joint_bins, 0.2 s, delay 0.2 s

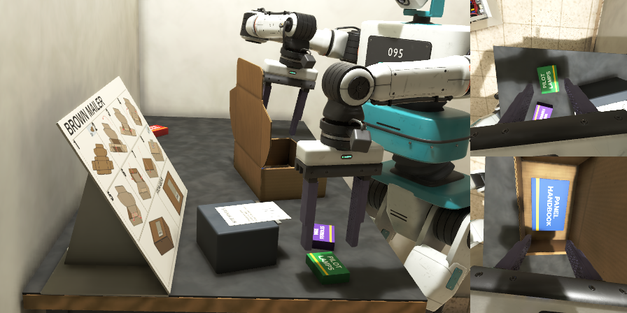R joints 101 29 -89 110 94 -100 12, 416 -118 973, 10 -14 -99, 92 -36 14, 78. L joints 96 31 -103 45 -79 87 -94, 622 332 910, 0 0 -100, 96 -29 0, 70. Torso joints 332. Camera 1147 878 1282, -50 -81 -30, -86 51 4

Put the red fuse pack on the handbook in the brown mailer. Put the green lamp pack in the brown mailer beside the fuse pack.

126 173 133 146 128 129 120 155 128 128 128 128 128 128 128 139 128
